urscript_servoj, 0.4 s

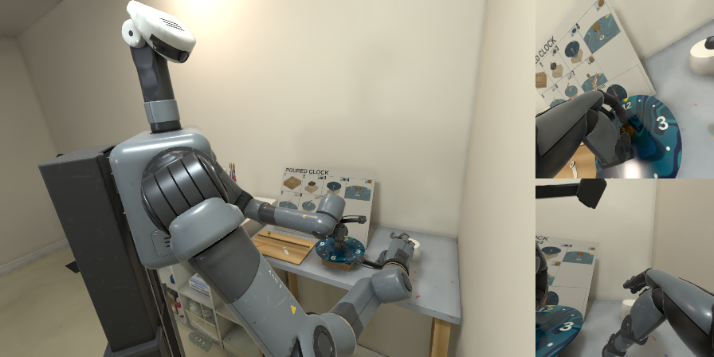R joints 20 24 -46 73 0 13 64, 626 1 77, 29 75 -60, 79 16 59, 96, tips 17 -13 122, 29 104 124, 6 107 125, -18 107 121. L joints 25 20 -52 97 -2 -109 111, 520 115 65, 0 -1 -100, -52 -86 1, 7, tips 17 -30 108, 25 -62 109, 6 -45 65, -13 -42 59. Torso joints 777. Base. Camera 105 -595 592, 24 92 -30, 95 -28 -11
servoj([0.3467, 0.4187, -0.7960, 1.2662, 0.0041, 0.2297, 1.1228]) # right
rq_move(0) # right
set_thumb([0.017, -0.013, 0.122]) # right
set_index([0.029, 0.104, 0.124]) # right
set_middle([0.006, 0.107, 0.125]) # right
set_ring([-0.018, 0.107, 0.121]) # right
servoj([0.4362, 0.3556, -0.9144, 1.6848, -0.0375, -1.9047, 1.9293]) # left
rq_move(236) # left
set_thumb([0.017, -0.030, 0.108]) # left
set_index([0.025, -0.062, 0.109]) # left
set_middle([0.006, -0.045, 0.065]) # left
set_ring([-0.013, -0.042, 0.059]) # left
set_torso([0.777])
set_base([0.000, 0.000, 0.0000])

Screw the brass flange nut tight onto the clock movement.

set_index([0.029, 0.106, 0.124]) # right
rq_move(221) # left
set_thumb([0.017, -0.026, 0.108]) # left
set_index([0.025, -0.066, 0.109]) # left
set_middle([0.006, -0.045, 0.071]) # left
set_ring([-0.013, -0.041, 0.064]) # left
set_base([0.000, 0.000, 0.0003])
